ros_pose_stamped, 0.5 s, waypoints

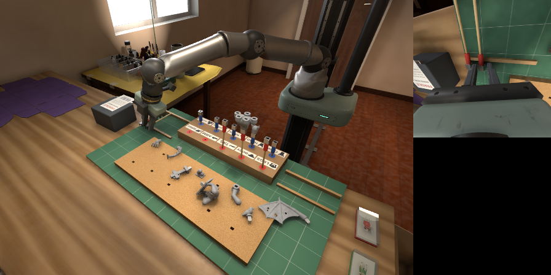R 690 -414 36, 5 -29 -96, 6 96 -29, 23. Base. Camera 1122 138 491, -66 -44 -61, -56 83 0
pose: {position: {x: 0.6903, y: -0.4142, z: 0.0359}, orientation: {x: 0.025, y: 0.989, z: -0.146, w: 0.029}}
gripper: {position: 0.0232}
base: {forward: 0.0000, left: 0.0000, turn_left: 0.000}

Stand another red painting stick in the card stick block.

pose: {position: {x: 0.6899, y: -0.4161, z: 0.0321}, orientation: {x: 0.025, y: 0.988, z: -0.147, w: 0.030}}
gripper: {position: 0.0002}
base: {forward: -0.0002, left: 0.0000, turn_left: 0.000}
